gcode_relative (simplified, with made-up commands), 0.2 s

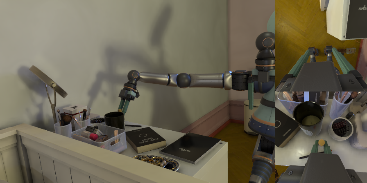R 495 -685 66, 58 0 -82, 2 -100 1, 17. L 410 -33 168, 0 0 -100, 0 -100 0, 80. Camera 1313 174 440, -73 -65 -21, -65 76 -9

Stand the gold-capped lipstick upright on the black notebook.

T1 G91 G1 X-5.2 Y23.5 Z11.7 A-0.2 B0.1 C-0.5 S0.3
